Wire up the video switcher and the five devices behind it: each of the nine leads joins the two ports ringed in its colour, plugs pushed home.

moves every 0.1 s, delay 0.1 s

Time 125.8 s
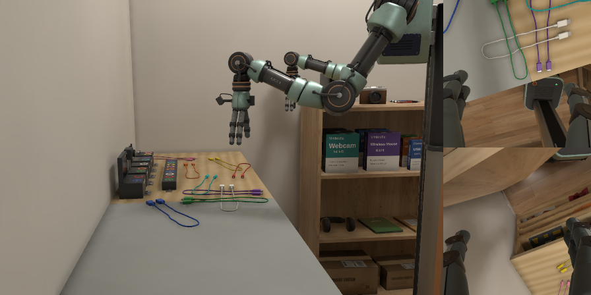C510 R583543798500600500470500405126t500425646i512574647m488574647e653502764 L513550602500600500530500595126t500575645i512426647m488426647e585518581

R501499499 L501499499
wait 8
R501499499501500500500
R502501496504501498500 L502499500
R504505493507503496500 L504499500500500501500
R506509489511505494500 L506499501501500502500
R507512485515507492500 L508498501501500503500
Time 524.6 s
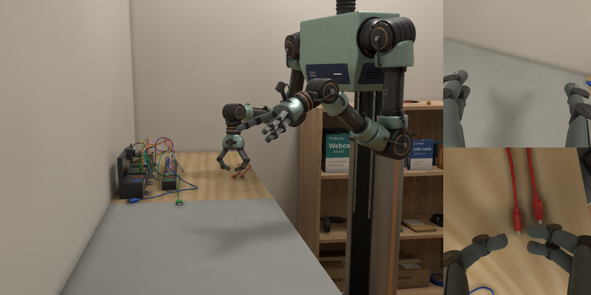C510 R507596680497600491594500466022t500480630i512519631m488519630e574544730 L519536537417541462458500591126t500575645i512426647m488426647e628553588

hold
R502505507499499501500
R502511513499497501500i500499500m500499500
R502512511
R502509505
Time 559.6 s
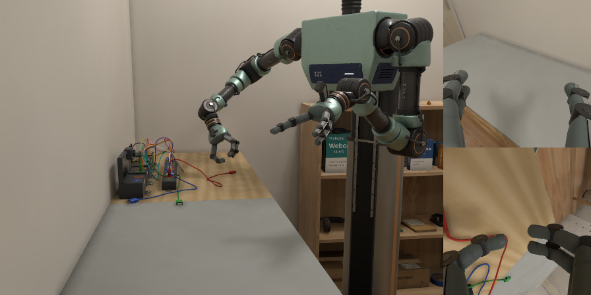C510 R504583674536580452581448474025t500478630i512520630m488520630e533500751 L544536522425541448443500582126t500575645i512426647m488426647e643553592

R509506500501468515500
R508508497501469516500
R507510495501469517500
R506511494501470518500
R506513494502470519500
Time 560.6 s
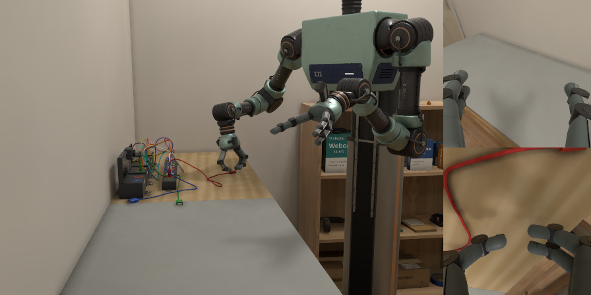C510 R509595671512599490576497565025t500478630i512520630m488520630e553532737 L544536522425541448442500582126t500575645i512426647m488426647e642553592

R502502500502493505500
hold
hold
hold
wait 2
R501500500
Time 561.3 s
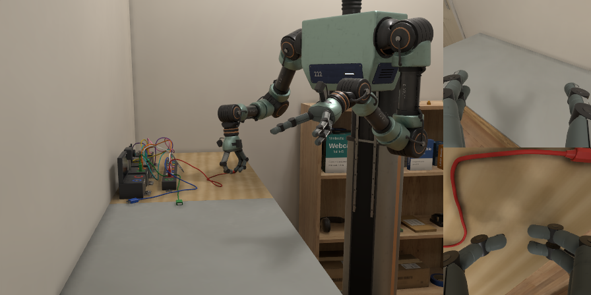C510 R509596671507600494570500571025t500478630i512520630m488520630e556534736 L544536522425541448443500582126t500575645i512426647m488426647e642553592

hold
hold
hold
B501501497
B505506484
B511512466
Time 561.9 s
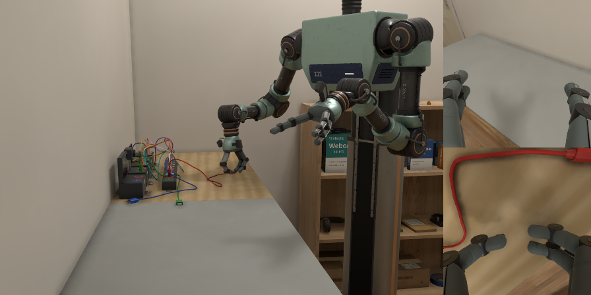C510 R509596673507600493572500570025t500478630i512520630m488520630e557534736 L542536523425541449444500583126t500575645i512426647m488426647e642553591

B516517452
B518519447
B516518451
B511513466
B505505485
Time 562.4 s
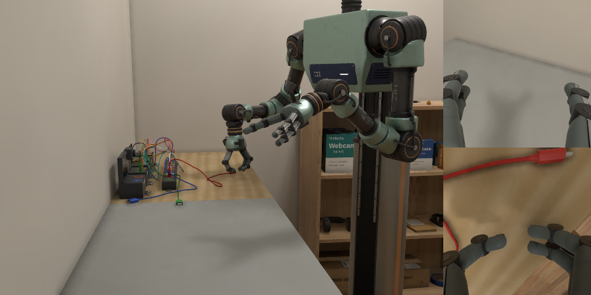C510 R513596678506600493582499557025t500478630i512520630m488520630e571534733 L520536524417542462458500591126t500575645i512426647m488426647e630553576

hold
hold
hold
hold
R500499498
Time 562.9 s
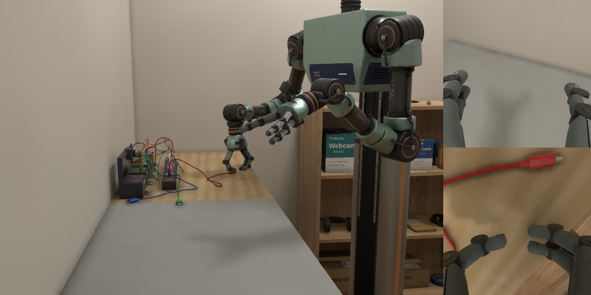C510 R513596679506600492582500557025t500478630i512520630m488520630e571534734 L520536526417541462458500591126t500575645i512426647m488426647e630553576

hold
hold
hold
R501492502500495500500t500501500
R500485503501490500500t500504499i500498500m500498500
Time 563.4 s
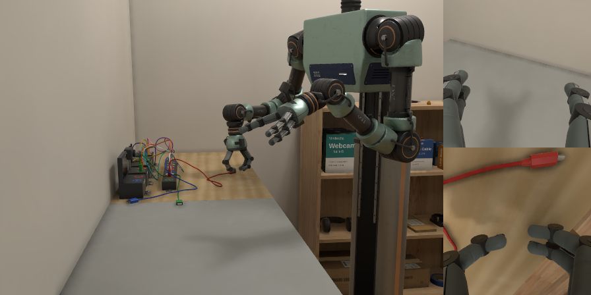C510 R513595679506600492581500559025t500479630i512520630m488520630e570533734 L520536526417541462459500591126t500575645i512426647m488426647e630553576

R500478504502484500500t500502500
R500475507502479500500t500503498i500498499m500498499
R499473511503474499500t500506497i500496498m500496498
R499474514504470499500t500499500i500500501m500500501
R499478515504468499500m500501501
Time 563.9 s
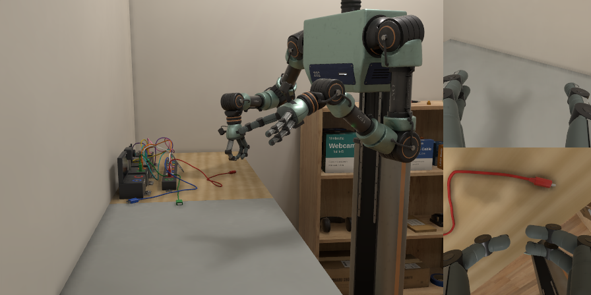C510 R512583684508600500551495586016t500484627i512517629m488517629e561523742 L520536525417541462459500591126t500575645i512426647m488426647e630553576

R499484516504468498500t500496502i500501501
R499489518503468497500
R499495518502468497500
R499501519502468497500
R498508519501467496500
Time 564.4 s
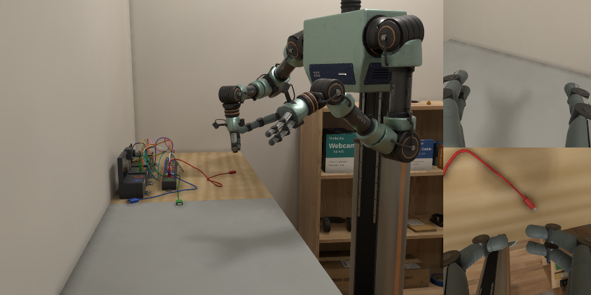C510 R511579693509599511494490599021t500480629i512518630m488518630e555511749 L520536525417541462459500591126t500575645i512426647m488426647e630553576

R498516518499468496500
R499522516496469497500
R500527513494473498500
R500528509494478499500
R500525506495484500500
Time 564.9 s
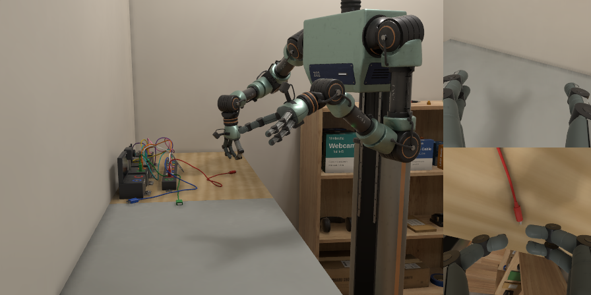C510 R510591701509599509446497584021t500480629i512518630m488518630e558510750 L520536526417541462459500591126t500575645i512426647m488426647e630553576

R501518503496490501500
R501508501497495501500
R501502500
hold
hold
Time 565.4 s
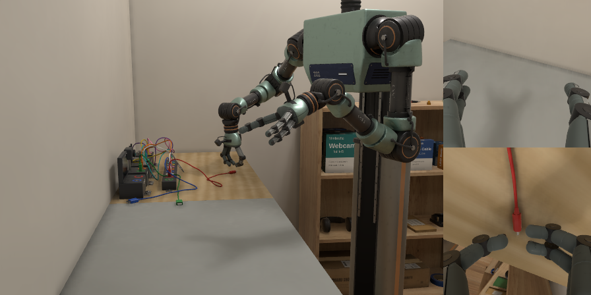C510 R509596702507600506438500578021t500480629i512518630m488518630e560511750 L520536525417541462459500591126t500575645i512426647m488426647e630553576

hold
R496506496
R492513493
R494515493
R498512497
R501509499
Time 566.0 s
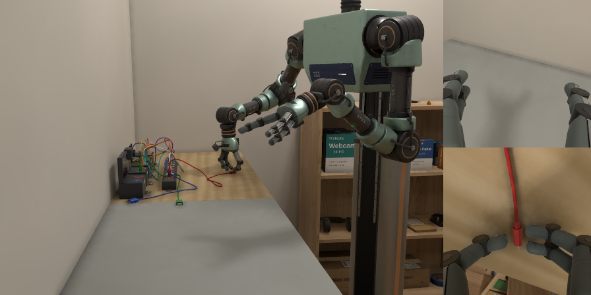C510 R507602700508600506438500578021t500480629i512518630m488518630e565524742 L520536525417541462459500591126t500575645i512426647m488426647e630553576

R501506500
R501503500
R501502500
Ri500501501
R501500500501500500500
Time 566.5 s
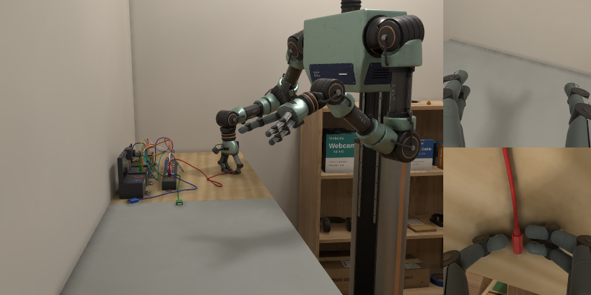C510 R507604700507600506438500578021t500480629i512518629m488518630e566526741 L520536525417541462459500591126t500575645i512426647m488426647e630553576

hold
R501500499500500500500
Rt500504500i500498501m500496500
Rt500505500i500496501m500495500
hold
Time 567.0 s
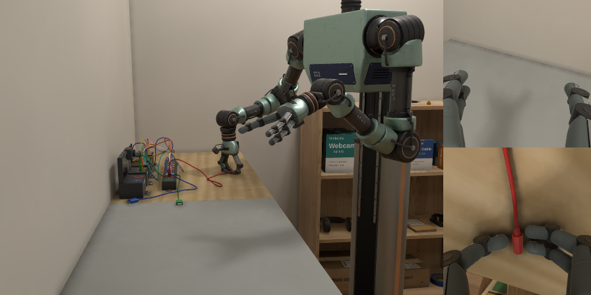C510 R507604700507600506438499578016t500483629i512516630m488516630e566526740 L520536525417541462459500591126t500575645i512426647m488426647e630553576

Rt500504500i500496501m500495500
R502500500i500496501m500495500
Rt500503500i500496501m500495500
Rt500498500i500496501m500501500
Rt500500499i500501500m500499499
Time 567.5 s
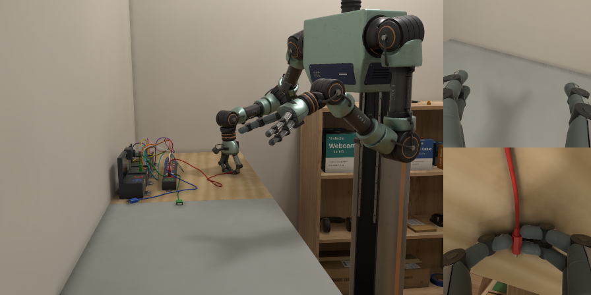C510 R507604700507600506438499578009t500486630i512511630m488512631e566526741 L520536525417541462458500591126t500575645i512426647m488426647e630553576

Rt500502498i500500499m500497498
Rt500505497i500499499m500496498
Rt500504498
R501497500i500498500
R501493500t500503499
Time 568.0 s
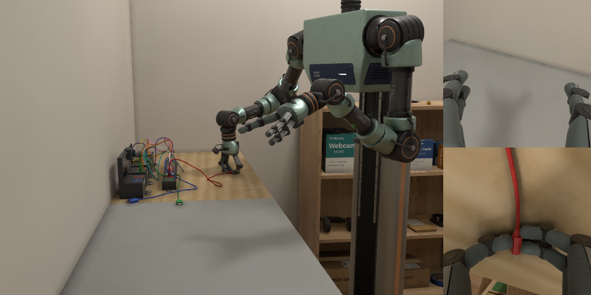C510 R507604700507600506438500578008t500486628i512511629m488511630e566526741 L520536525417541462458500591126t500575645i512426647m488426647e630553576

R501490500m500496499
R501488500i500497499
hold
hold
hold
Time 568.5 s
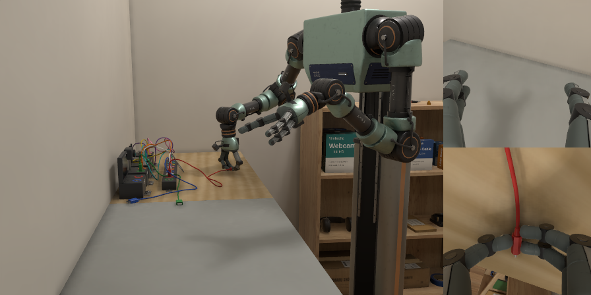C510 R507600700507600506438500578007t500486629i512511630m488510631e564522743 L520536525417541462459500591126t500575645i512426647m488426647e630553576

R498490496499497501500t500509496i500493497m500492496
R493481492498494502500t500516490i500488493m500487491
R488472485496491505500t500520486i500484491m500483489
R486467476494488506500i500484490m500482489
R482462465490486509500
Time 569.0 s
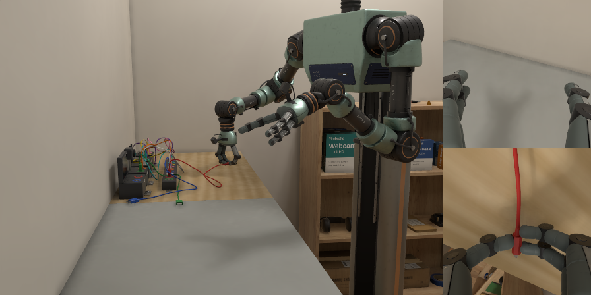C510 R502590694501600501429500570005t500489628i512510630m488510630e559516746 L520536525417541462458500591126t500575645i512426647m488426647e630553576

R479461455485486511500t500519486
R477465450482488513500i500483490
R475469448480489514500
R472473448478491516500
R469476448475493517500
